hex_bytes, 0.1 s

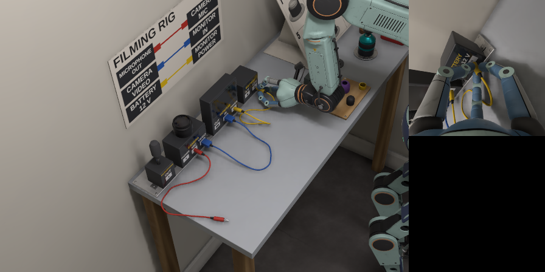R 71 1274 1383, -73 36 58, 33 93 -17, 8, tips 0 -12 146, 10 6 146, -10 6 146. Base. Camera 1309, -7 73 68, 100 9 0

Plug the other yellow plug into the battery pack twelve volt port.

8007FC7FF7E47FF7FEFFF8008127F47F37FA7F480E7FA7F5800800800
